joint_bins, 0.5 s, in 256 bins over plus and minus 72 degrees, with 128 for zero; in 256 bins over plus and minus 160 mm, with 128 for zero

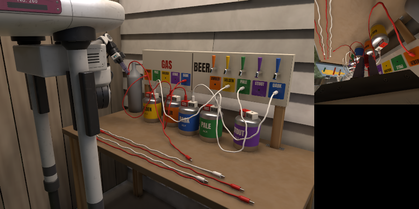R joints -72 107 92 43 42 96 -111, 746 404 344, 31 -47 -83, 75 66 -10, 14. Torso joints 648. Base. Camera -215 -724 539, 71 65 -27, 67 -74 -1

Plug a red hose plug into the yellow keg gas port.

132 135 141 154 140 74 63 1 128 128 128 128
